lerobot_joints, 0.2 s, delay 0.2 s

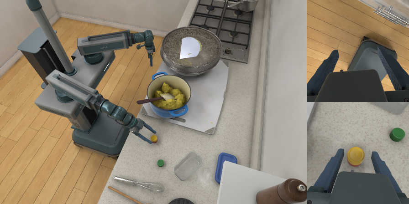R joints 12 16 16 11 -43 -15, 650 -264 960, 74 -2 -67, -3 -100 0, 56. L joints 31 7 2 0 -90 0, 403 377 881, 0 0 -100, 51 -86 0, 80. Torso joints 630. Camera 860 -708 2044, -22 52 -83, 94 33 -4
{"right_j1.pos": 12.0, "right_j2.pos": 15.6, "right_j3.pos": 15.6, "right_j4.pos": 11.2, "right_j5.pos": -42.9, "right_j6.pos": -15.5, "right_grip.pos": 70, "left_j1.pos": 30.5, "left_j2.pos": 6.5, "left_j3.pos": 2.2, "left_j4.pos": 0.1, "left_j5.pos": -90.0, "left_j6.pos": 0.0, "left_grip.pos": 100, "t1.pos": 630.4}

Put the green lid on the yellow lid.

{"right_j1.pos": 16.3, "right_j2.pos": 40.1, "right_j3.pos": 40.1, "right_j4.pos": 7.4, "right_j5.pos": -41.7, "right_j6.pos": -9.8, "right_grip.pos": 70, "left_j1.pos": 30.5, "left_j2.pos": 6.5, "left_j3.pos": 2.2, "left_j4.pos": 0.1, "left_j5.pos": -90.0, "left_j6.pos": 0.0, "left_grip.pos": 100, "t1.pos": 630.4}
